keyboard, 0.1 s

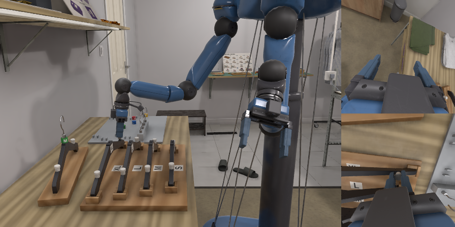R -246 420 1243, -14 99 -3, -27 0 96, 19. L 227 270 667, -25 77 -59, -96 -27 6, 94. Base. Camera 528, -1 25 97, 100 2 0

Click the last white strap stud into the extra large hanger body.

R> d1 f1 x19
